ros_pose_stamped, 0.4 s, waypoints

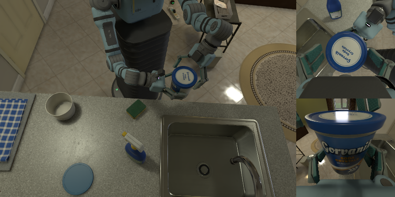R 545 -56 231, 48 84 -26, 87 -50 0, 95. L 546 -57 305, 8 -51 -85, -99 -17 0, 120. Camera 856 -443 998, -38 26 -89, 48 87 5
right_pose: {position: {x: 0.5455, y: -0.0555, z: 0.2306}, orientation: {x: -0.686, y: -0.399, z: -0.527, w: 0.304}}
right_gripper: {position: 0.0954}
left_pose: {position: {x: 0.5464, y: -0.0571, z: 0.3047}, orientation: {x: 0.736, y: -0.621, z: 0.205, w: 0.176}}
left_gripper: {position: 0.1200}

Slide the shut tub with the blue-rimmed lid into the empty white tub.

right_pose: {position: {x: 0.5444, y: -0.0555, z: 0.2320}, orientation: {x: -0.685, y: -0.399, z: -0.528, w: 0.304}}
right_gripper: {position: 0.0875}
left_pose: {position: {x: 0.5454, y: -0.0590, z: 0.2945}, orientation: {x: 0.736, y: -0.620, z: 0.205, w: 0.175}}
